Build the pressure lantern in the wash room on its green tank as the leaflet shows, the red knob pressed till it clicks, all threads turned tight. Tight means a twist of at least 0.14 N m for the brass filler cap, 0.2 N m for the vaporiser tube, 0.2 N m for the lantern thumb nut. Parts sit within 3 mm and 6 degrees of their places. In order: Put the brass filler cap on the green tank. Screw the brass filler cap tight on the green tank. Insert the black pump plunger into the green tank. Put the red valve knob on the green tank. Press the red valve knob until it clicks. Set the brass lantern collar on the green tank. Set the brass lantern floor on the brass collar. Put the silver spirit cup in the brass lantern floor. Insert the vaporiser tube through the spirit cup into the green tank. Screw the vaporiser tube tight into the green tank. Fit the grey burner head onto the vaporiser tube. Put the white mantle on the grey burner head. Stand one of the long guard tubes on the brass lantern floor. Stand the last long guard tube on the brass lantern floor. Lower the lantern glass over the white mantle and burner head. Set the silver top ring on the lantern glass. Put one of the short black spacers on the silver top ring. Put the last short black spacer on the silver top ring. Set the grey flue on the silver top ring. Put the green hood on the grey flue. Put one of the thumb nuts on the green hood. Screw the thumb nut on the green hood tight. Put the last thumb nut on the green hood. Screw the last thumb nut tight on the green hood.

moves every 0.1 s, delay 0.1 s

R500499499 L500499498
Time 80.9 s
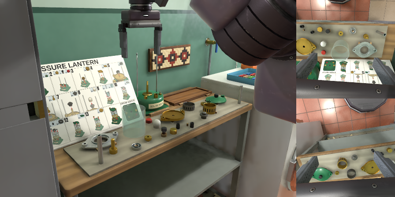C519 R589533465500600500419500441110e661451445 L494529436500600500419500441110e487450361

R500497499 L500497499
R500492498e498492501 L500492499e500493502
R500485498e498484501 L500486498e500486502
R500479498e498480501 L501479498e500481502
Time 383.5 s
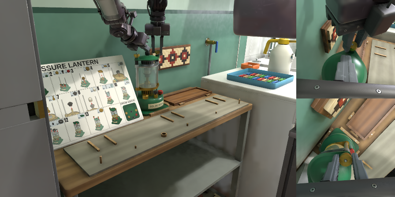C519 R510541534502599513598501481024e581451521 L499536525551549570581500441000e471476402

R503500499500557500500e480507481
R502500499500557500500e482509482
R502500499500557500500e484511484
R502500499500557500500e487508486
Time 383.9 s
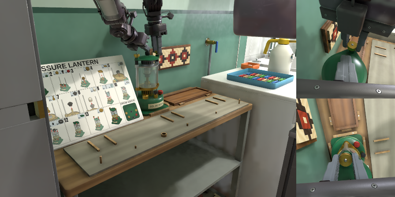C519 R510541534511599506547501412024e574452514 L499536525551549570581500441000e471477402

R502500499500557500500e491507490 L501504499
R502500499500556500500e495506495
R502500499500552500510e499507501
R502500499500533500508e499504500
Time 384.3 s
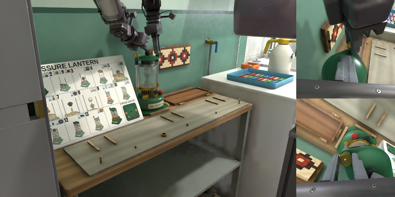C519 R510541533512599496464500407024e572453511 L499536525551549570581500441000e471476402

R502500499500513500500
hold
hold
R503500500500500500500
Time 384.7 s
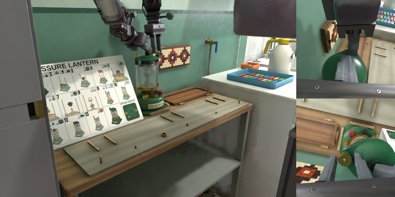C519 R510541533511599494445500416033e572454512 L499536525551549570581500441000e471476402

hold
hold
hold
hold
hold
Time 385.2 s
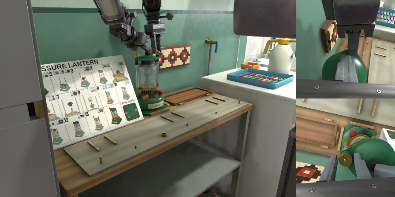C519 R510541533511599493445500416032e572454512 L499536525551549570581500441000e471476402

hold
R504500499
hold
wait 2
R503500500500483500500
